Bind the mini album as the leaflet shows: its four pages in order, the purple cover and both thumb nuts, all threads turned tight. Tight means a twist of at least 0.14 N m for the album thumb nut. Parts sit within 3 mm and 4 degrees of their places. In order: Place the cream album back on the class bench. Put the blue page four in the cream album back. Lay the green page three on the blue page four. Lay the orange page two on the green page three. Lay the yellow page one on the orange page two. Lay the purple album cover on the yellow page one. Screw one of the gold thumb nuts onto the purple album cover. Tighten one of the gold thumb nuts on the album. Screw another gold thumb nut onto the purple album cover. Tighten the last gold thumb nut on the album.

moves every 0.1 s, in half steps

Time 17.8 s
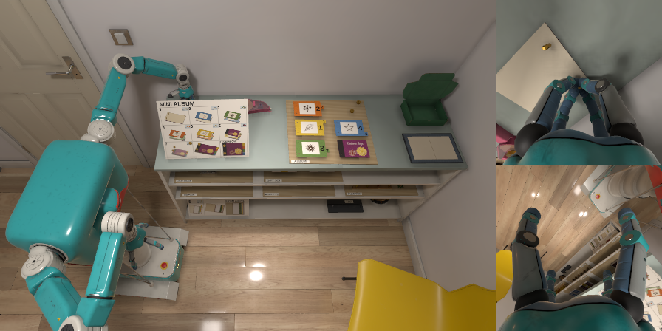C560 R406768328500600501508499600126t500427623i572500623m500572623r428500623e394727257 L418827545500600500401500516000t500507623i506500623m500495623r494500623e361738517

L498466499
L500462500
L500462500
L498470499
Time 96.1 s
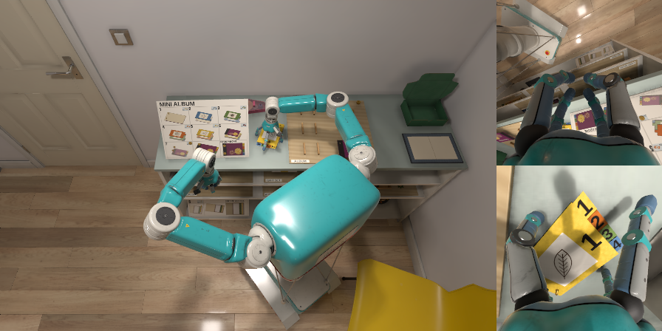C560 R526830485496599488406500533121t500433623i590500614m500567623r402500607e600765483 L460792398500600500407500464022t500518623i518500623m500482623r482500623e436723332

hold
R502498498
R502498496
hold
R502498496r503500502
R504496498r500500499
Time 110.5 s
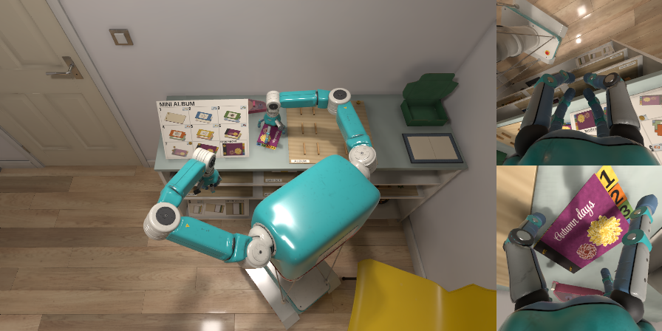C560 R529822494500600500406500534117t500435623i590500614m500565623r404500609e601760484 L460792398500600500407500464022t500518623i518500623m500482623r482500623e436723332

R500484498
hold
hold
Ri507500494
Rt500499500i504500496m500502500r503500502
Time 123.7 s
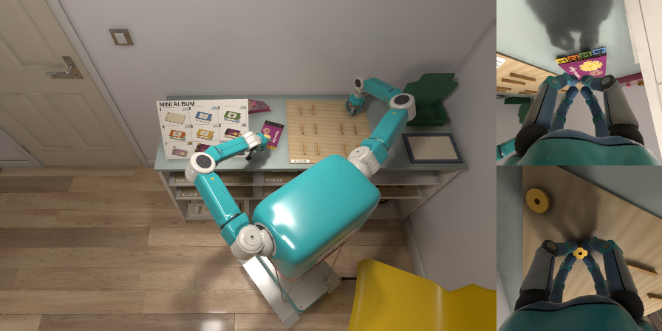C560 R642829531500600500458500409016t500487622i515500622m500517622r485500623e662750466 L521814469533578553409541498011t500513623i512500623m500488623r488500623e457745391

Rt500519488i476500483m500472482r525500482
Rm500473482r524500483
R500490498i477500485
R500480498
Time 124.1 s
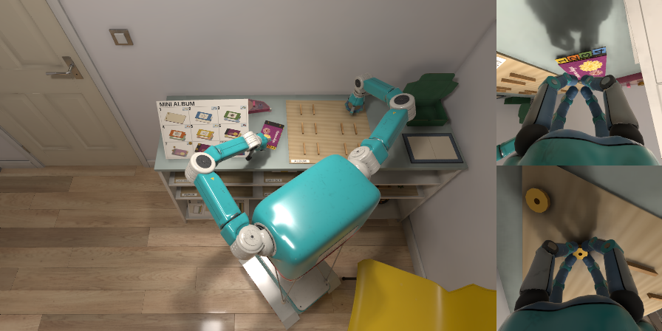C560 R641829531500600500458500409014t500488621i514500621m500516621r486500621e662750466 L521814469533578553409541498011t500513623i512500623m500488623r488500623e457745391

R502468500
R502462500
R502466498
R500474498
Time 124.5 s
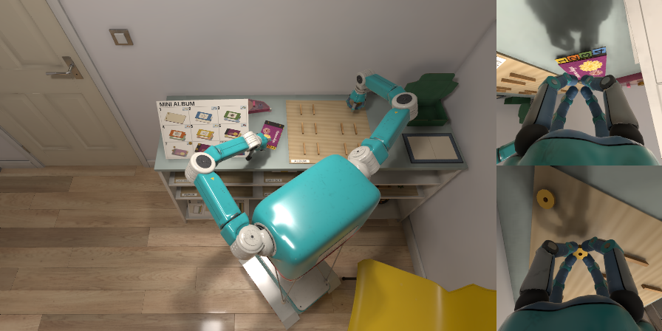C560 R642823531500600500458500409014t500488621i514500621m500516621r486500621e663748464 L521814469533578553409541498011t500513623i512500623m500488623r488500623e457745391

hold
R500494500
hold
hold
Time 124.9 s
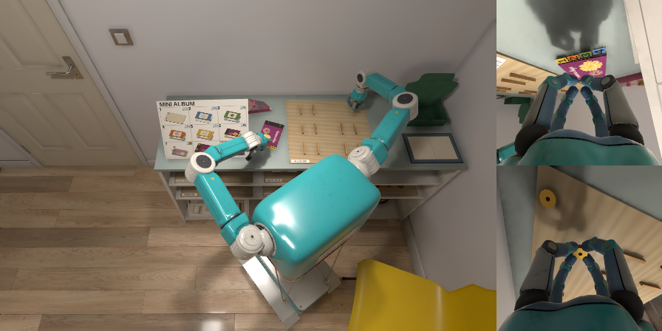C560 R642821531500600500458500409014t500488621i514500621m500516621r486500621e663747464 L521814469533578553409541498011t500513623i512500623m500488623r488500623e457745391

R485496493500494500500e496492502 L506500506
R465494489500486500500 L511504513
R439492482500476500500 L518512523
R416492476500466500500 L524518532
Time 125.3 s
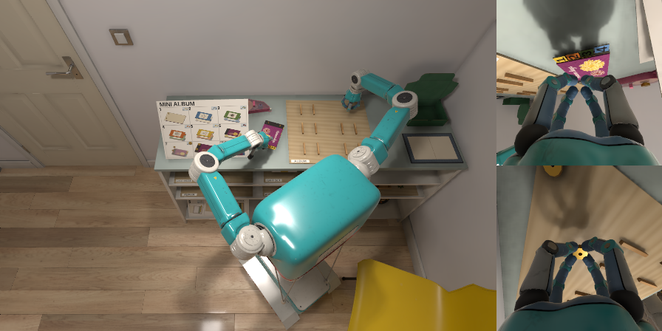C560 R634820529500600500467500406014t500488621i514500621m500516621r486500621e662746465 L523815472533578553409541498011t500513623i512500623m500488623r488500623e460747393

R400492473500460500500 L527522538e542526525
R396494472500458500500 L527522538
R394496472500458502500 L522522530
R394496470498456502500 L518520521
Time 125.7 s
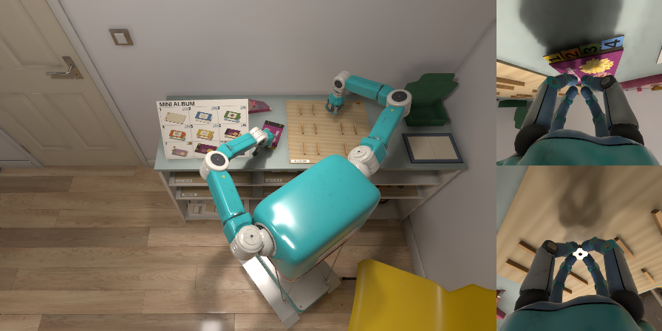C560 R609820522500600500502500400014t500488621i514500621m500516621r486500621e658748469 L529822480533578553409541498011t500513623i512500623m500488623r488500623e468753397

R394496470498456500500e458514529 L509518511
R394498470500458500500e450514532 L504516504
R392498470500458500500e444516532 L500516500
R394498470500458500500 L500514498
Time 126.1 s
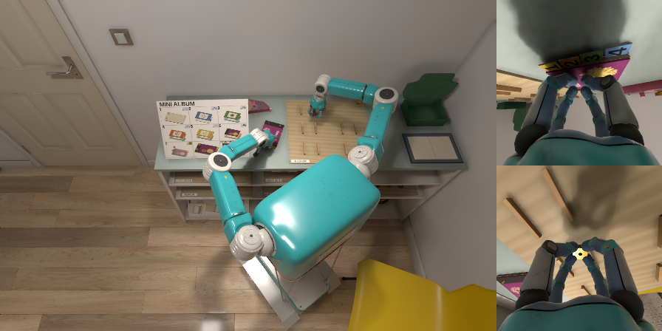C560 R585819516500600500534500406014t500488621i514500621m500516621r486500621e647752476 L529826481533578553409541498011t500513623i512500623m500488623r488500623e471757399

R394498470500458500500 L502510498
R394498470500456502500 L502506498
R392498472500456502500
R394500472500458500500 Li502500501
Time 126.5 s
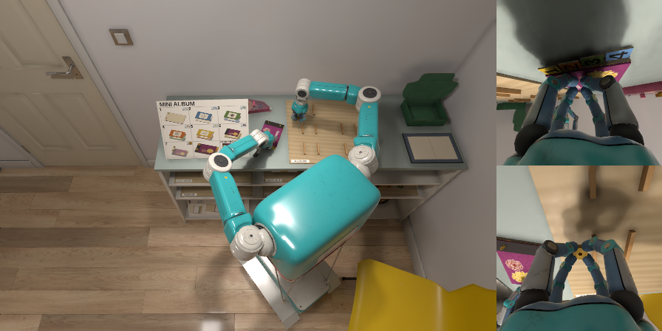C560 R564820510500600500560500420014t500488621i514500621m500516621r486500621e631756482 L529826481533577554409541498010t500511622i511500622m500488623r488500623e471758399

R400500473500460500500
R408502475500462500500e419508510 Lt500502501i503500501
R428500479500472500500 Lt500503502
R453498485500482502500i477499485m500474483r524499483
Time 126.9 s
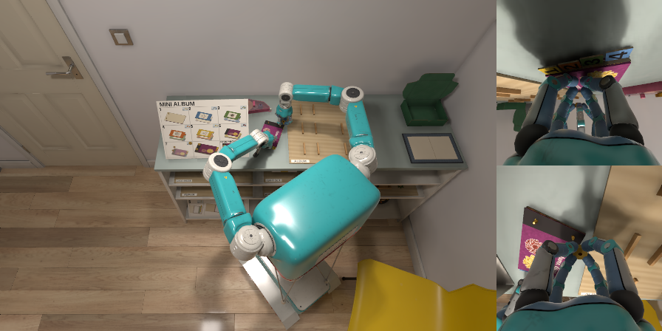C560 R543820504500600500580500439014t500488621i514500621m500516621r486500621e614758484 L529826481533577554409541498010t500511622i511500622m500488623r488500623e471758399

R479498493i477499485r524499483 Li504500502
R496496498500498500500i477499485r524499483 L502504498t500504502
Ri477499485r524499483 Li505500502
R502498500i477499485r524499483
Ri477499485r524499483 Lt500505502
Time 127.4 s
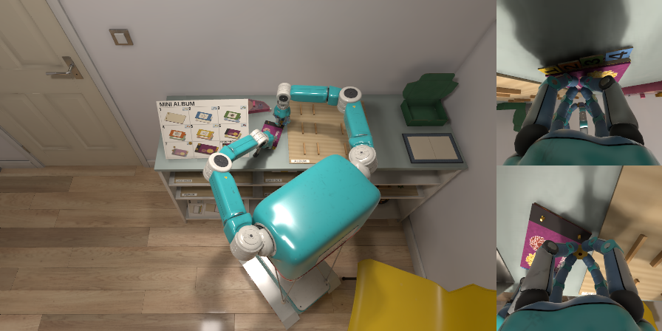C560 R542820504500600500581500441014t500488621i514500621m500516621r486500621e612759485 L529826481533577554409541498010t500511622i511500622m500488623r488500623e471758399

R500502502i477499485r524499483 Lt500505503i506500503
R500506504i477499485r524499483 Lt500506503
R500510506i477499485r524499483
R498514506i477499485r524499483 Li506500503
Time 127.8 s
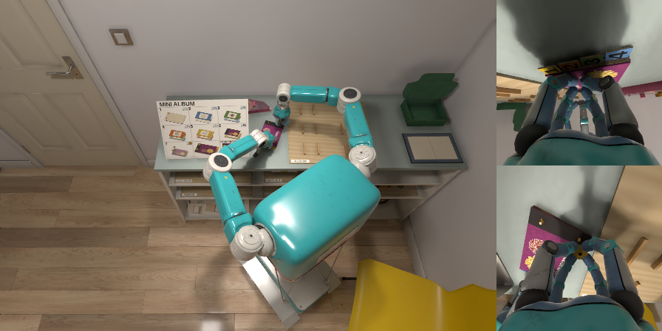C560 R542822505500600500581500441014t500488621i514500621m500516621r486500621e611760484 L529826481533577554409541498010t500511623i511500623m500488623r488500623e471758399

R498516506i477498485r524499483 Lt500506503i507500503
R498516504i477498485r524498483 Lt500507503
R500516502i477498485r524498483
R502514500i477498485r524498483
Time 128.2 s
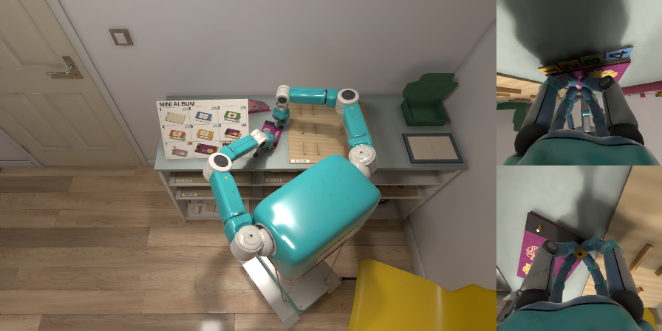C560 R541826506500600500581500441014t500488621i514500621m500516621r486500621e610762484 L529826481533577554409541498010t500511623i511500623m500488623r488500623e471758399

R502508500i477498485r524498483 Li508500502
R500504500i477498485r524498483 Lt500508502
Ri477498485r524498483 Lt500508503i508500503
Rt500518488i477498485r524498483
Ri477498485r524498483
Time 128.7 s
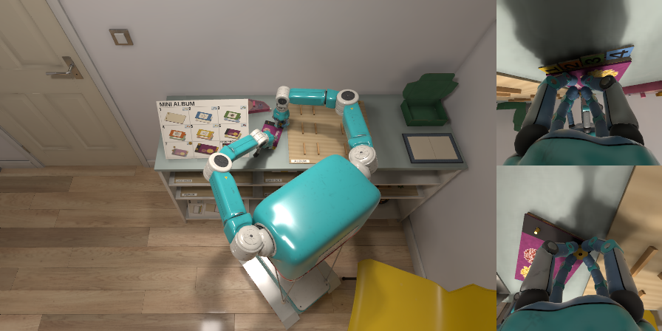C560 R541827506500600500581500441014t500489621i514500621m500516622r486500621e610763484 L530826481534577554409541498011t500513623i513500623m500488623r488500623e471758399

Ri477498485r524498483
R502500500500508500500i477498485r524498483
R502500500502548500500i477498485r524498483
R502500500502590500500i477498485r524498483
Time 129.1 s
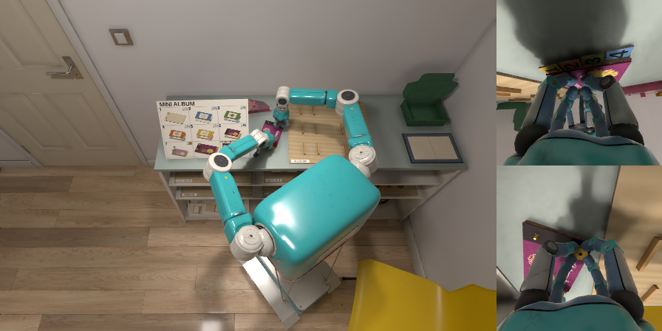C560 R541827506500600500565500424014t500489621i514500621m500516621r486500621e610763484 L530826481534577554409541498011t500513623i513500623m500488623r488500623e471758399

R500500500502612500500i477498485r524498483e498500500
R500502500500616500500i477498485m500474484r524498483
R500500498500616502500i477498485r524498483
R498500498502618502500i477498484r524498483
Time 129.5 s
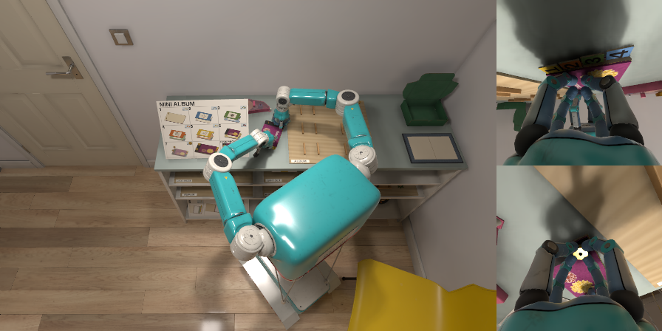C560 R542827506500600500484500401014t500489621i514500621m500516622r487500621e611764484 L530826481534577554409541498011t500513623i513500623m500488623r488500623e471758399

R498502498502616500500i477498484r524498483e496500500
R498500498500616500500i477498484r524498483
R498500498500616502500i477498484r524498483
R496502498502616502500i477498484r524498483
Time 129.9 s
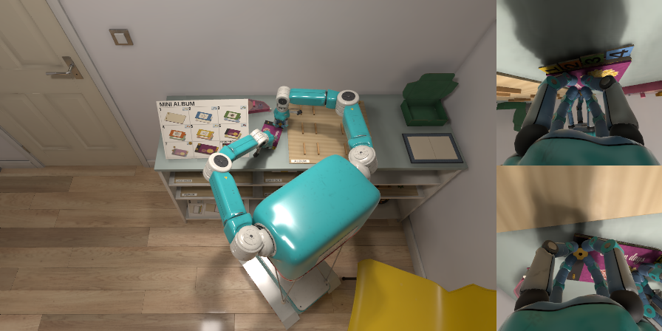C560 R542828506500600500414500449014t500489621i514500621m500516621r487500621e611764484 L530826481533577554409541498011t500513623i513500623m500488623r488500623e471758399

R498502498502616500500i477498484r524498483e494500500
R498500498500616500500i477498485r524498483
R498500500500618502500i477498485r524498483
R498502500502616502500i477498485r524498483 Lt500507502
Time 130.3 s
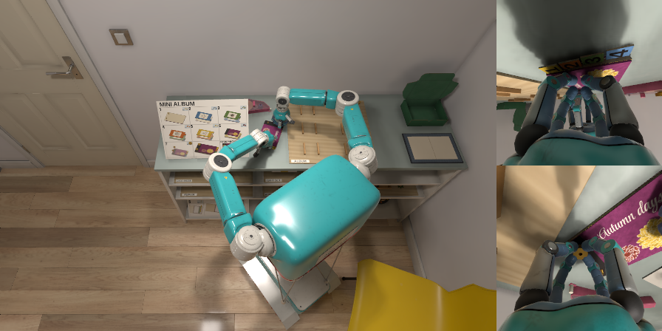C560 R542828505500600500406500533014t500489621i514500621m500516621r487500621e611764484 L529826481533577554409541498012t500513623i513500623m500488623r488500623e471758399

R498502500502616500500i477498485r524498483
R498500502502616500500i477498485r524498483e500502498
R498502502502616502500i477498485r524498483
R500502502502618502500i477498485r524498483
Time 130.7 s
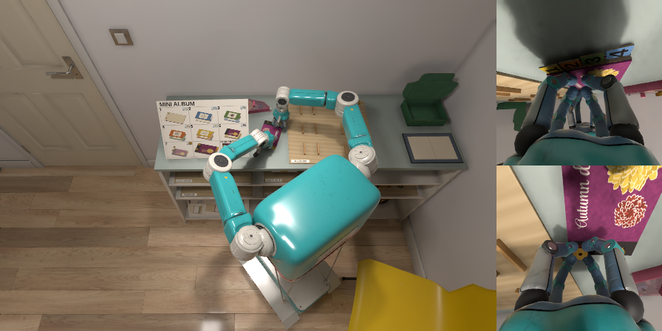C560 R541828505500600500464500593014t500488621i514500621m500516621r487500621e611765484 L530826481534577554409541498013t500514623i513500623m500488623r488500623e471758399

R502502502502616500500i477498485r524498483e500502500 Lt500505502
R502502502500616500500i477498485r524498483 Li506500502
R502502502500616500500i477498485r524498483
R504502502502616500500i477498485r524498483
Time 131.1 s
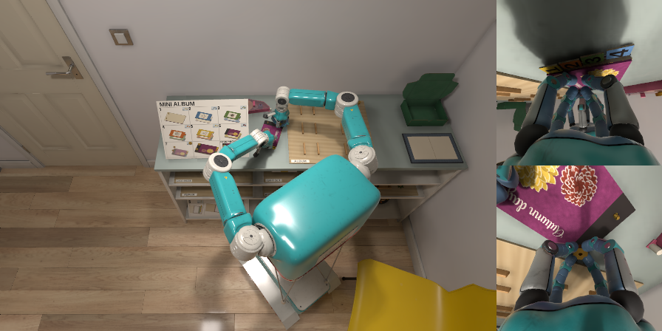C560 R541828505500600500548501588014t500488621i514500621m500516621r487500621e610766484 L530826481534577554409541498013t500514623i513500623m500488623r488500623e471758399

R504502502502616500500i477498485r524498483e502502500 Lt500504502
R504502502502616500500i477498485r524498483 Li505500502
R504502502502616500500i477498485r524498483
R506502502500610500500i477498485r524498483 Lt500503502
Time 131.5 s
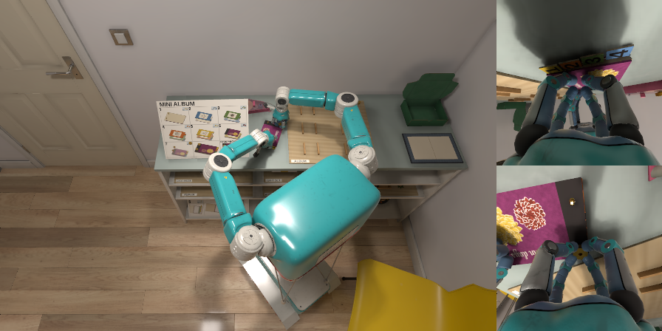C560 R541828505500600500595500531014t500488621i514500621m500516621r487500621e610767484 L529826481534577554409541498012t500514623i513500623m500488623r488500623e471758399

R506502500500570500500i477497485r524498483
R504502500i477497485r524497483
R504502500500504498500i477497485r524497483 Lt500503502
Ri477497485r524497483
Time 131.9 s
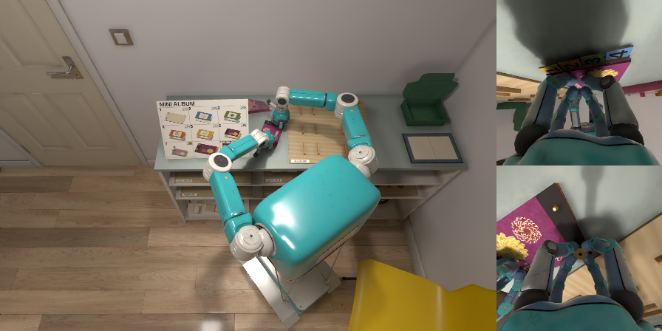C560 R541828506500600500600500500014t500489621i514500621m500516622r487500621e611768484 L529826481534577554409541498011t500513623i513500623m500488623r488500623e471758399

Rt500514491i482498489m500480489r519498488
R504500500t500505498i493499497m500493497r507499497
Rt500499500i501500500m500501500r499500500 Li505500502
R504498500t500498500i502500500m500502500r498500500
Rt500497500i503500500m500503500r497500500
R502498500t500497500i504500500m500504500r497500500
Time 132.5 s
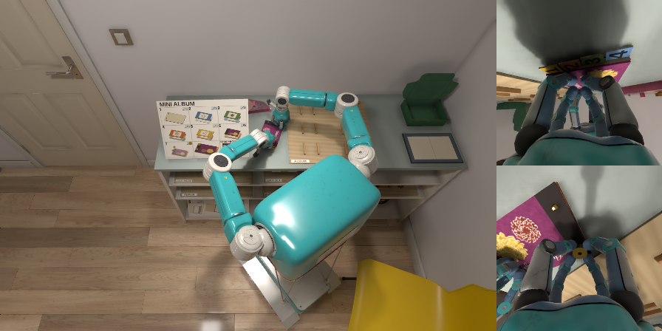C560 R541828506500600500600500500020t500485622i517500621m500519622r483500621e611767484 L529826481533577554409541498011t500512623i513500623m500488623r488500623e471758399

R502496500500490500500t500488500i511500501m500509501r489500501
R500496500500450500500t500485500i509500501r490500501e498488502
R500496500498406500500t500490501i507500502r492500501
R500496498498384500500r496500501
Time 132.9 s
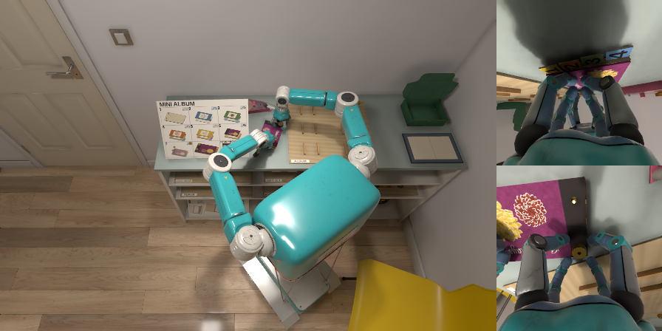C560 R541827506500600500589500546041t500472623i526500623m500526623r474500622e611766484 L529826481533577554409541498011t500512623i513500623m500488623r488500623e471758399

R500498498498380500500i502500501
R500498500498380500500m500501500
R500498500498380500500r499500500
R502498500498380500500e502494500
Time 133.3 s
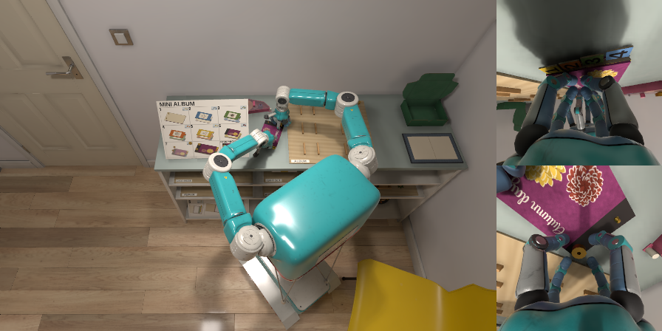C560 R541827506500600500520500598042t500472623i527500623m500527623r473500623e611766484 L529826481533577554409541498011t500512623i513500623m500488623r488500623e471758399

R502498500500380500500 Lt500505501i505500503
R500496500500380500500
R500498498498382498500
R500498500498380498500e498492500
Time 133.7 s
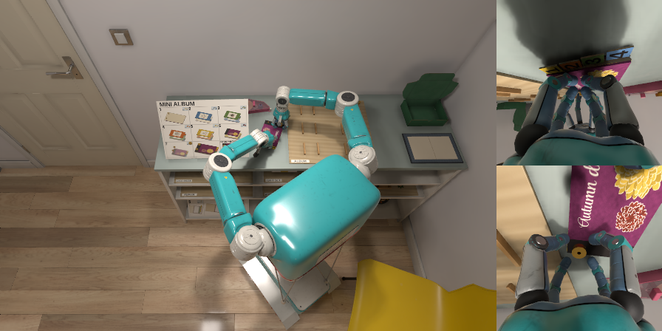C560 R541827505500600500435500576042t500472623i527500623m500527623r472500623e611765484 L530826481534577554409541498012t500513623i512500623m500488623r488500623e471758399

R500498500498378500500 Lt500504502
R500496500498380500500
R500498498498380500500
R500498500498380500500 Li506500502
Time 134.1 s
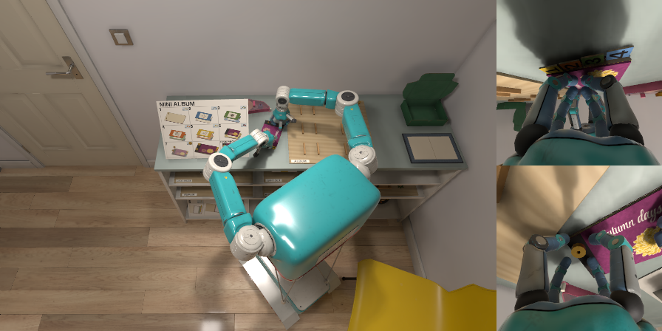C560 R541827506500600500400500497042t500472623i527500623m500527623r472500623e610764484 L529826481534577554409541498012t500513623i512500624m500488623r488500623e471758399

R502498500500380500500e498492502 Lt500503502
R502496500500380500500
R500496500498380500500 Li507500502
R500498500498380498500
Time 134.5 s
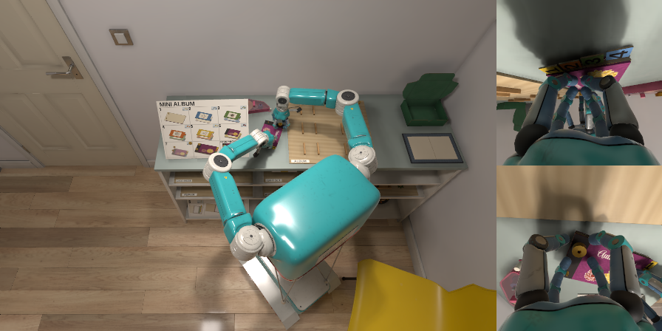C560 R541827506500600500440500420042t500472623i527500623m500527623r472500623e611764484 L529826481533577554409541498011t500512623i512500623m500488623r488500623e471758399

R502498498500378498500
R502498498500380500500e502494500
R502498500498380500500t500504500i496500500m500496500r504500500
R500496500498380500500t500512500i488500500m500489500r512500500
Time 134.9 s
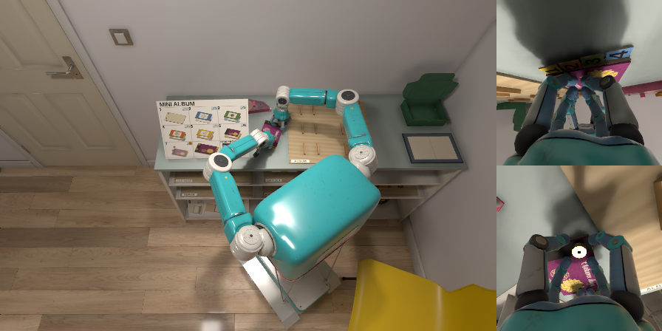C560 R542827506500600500526500403039t500474623i526500623m500526623r474500623e610763484 L529826481533577554409541498011t500512623i512500623m500488623r488500623e471758399

R500498500498380500500t500512500i488500500m500489500
R500498500500380500500t500512500i487500500m500488500r512500500
R500498500500390500500i493500500e502494500 Lt500504502i507500502
R502500500498430500500t500506497i490500495m500491496r509500496
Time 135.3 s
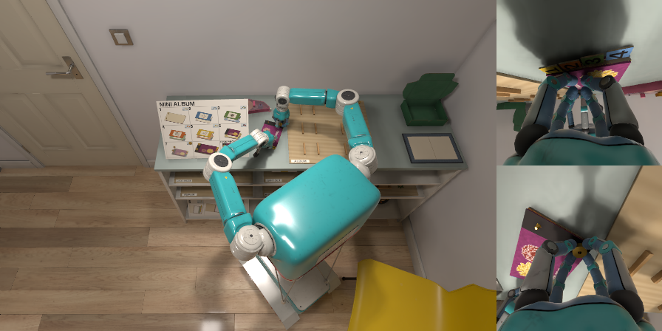C560 R541827506500600500585500448018t500485624i516500624m500516624r484500624e610763484 L529826481533577554409541498011t500512623i512500623m500488623r488500623e471758399

R500502500500482500500t500513492i480500487m500481488r518500488
R500502498500546500500t500515490i477500485m500478486r521500486 Li507500503
R500500498500594500500i479500487
R500498498502614500500t500513492m500480488r519500489
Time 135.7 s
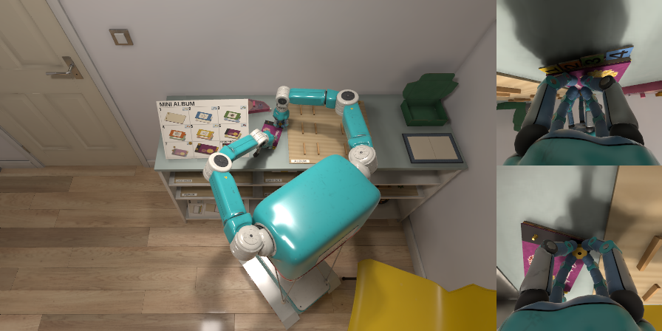C560 R541828506500600500562500421015t500487622i514500623m500515622r486500622e610763484 L529826481533577554409541498011t500512623i513500623m500488623r488500623e471758399

R500498498502620500500t500515491i476500485m500478486r522500487e500498500
R500498498502620502500t500517489i474500482m500475483r524500484 Lt500505502
R500498498502622502500t500519487i471500479m500473481r527500481
R500498498500620500500
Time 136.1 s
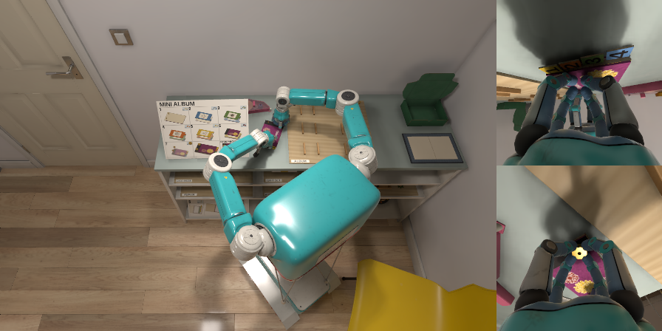C560 R542828506500600500476500403014t500487622i514500622m500514622r486500622e611764484 L530826481534577554409541498011t500512623i513500623m500488623r488500623e471758399

R500498498500620500500t500519488i472500480e496498500
R500498498502620500500 Li507500503
R500498498502620502500
R500498498502622502500
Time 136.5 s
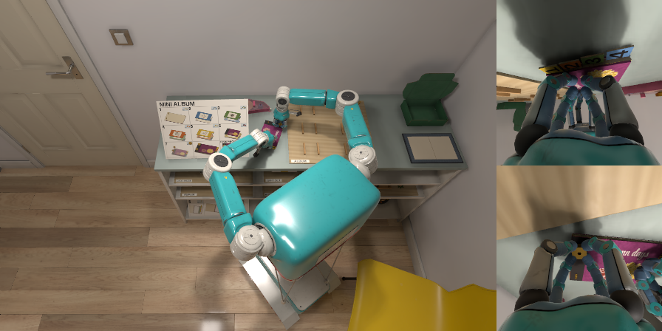C560 R542828506500600500409500458014t500487622i514500622m500514622r486500622e611764484 L530826481534577554409541498011t500512623i513500623m500488623r488500623e471758399

R500498498500620500500
R498498500500620500500e496498500
R500498500502620500500
R500498500502620502500
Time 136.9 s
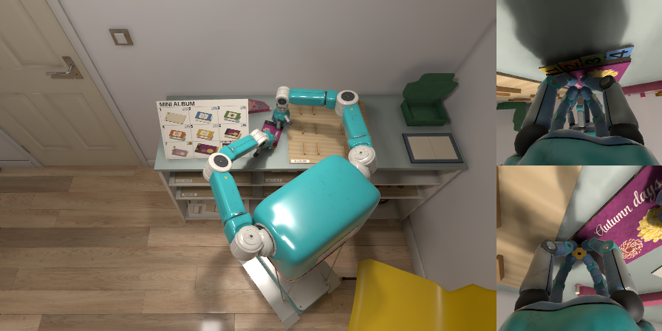C560 R542828506500600500406501535014t500487622i514500622m500514622r486500622e610764484 L529826481534577554409541498011t500512623i513500623m500488623r488500623e471758399

R500498500502620502500
R500498500502620500500t500517489i475500483m500476484r524500484
R500498500502620500500t500515491i477499486m500478487r522499487
R500498500502622500500t500517489i475499483m500476484r524499484e498498500
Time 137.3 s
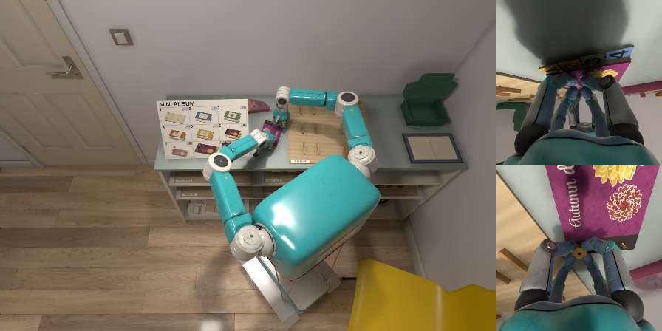C560 R541828506500600500479500598014t500487622i514500622m500514622r486500622e611766484 L529826481534577554409541498011t500512623i513500623m500488623r488500623e471758399

R500498500502622500500t500519488i472499480m500473481r527499481
R500498500502620502500
R500498500502620502500 Lt500505501
R500498500502620500500i473499481r527499481
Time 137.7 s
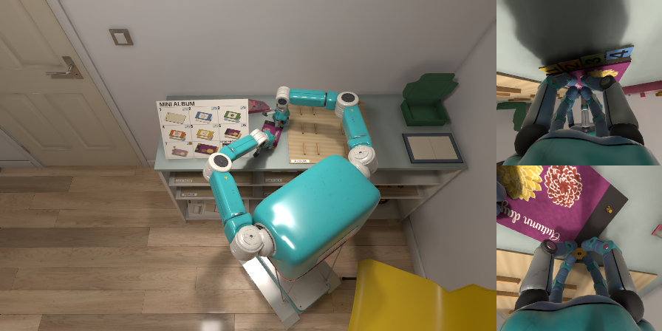C560 R541828506500600500555500584014t500487622i514500622m500514622r486500622e611766484 L530826481534577554409541498011t500513623i513500623m500488623r488500623e471758399

R500498500500620500500t500517490i475499484m500476484r524499484e498498500
R502498500502620502500t500519488i473499481m500473481r527499481
R502498500502612500500t500517490i475499484m500476484r524499484 Lt500503502
R502498500500572500500t500518489i474499482m500474483r526499483 Lt500499500i498500500m500504499r503500499
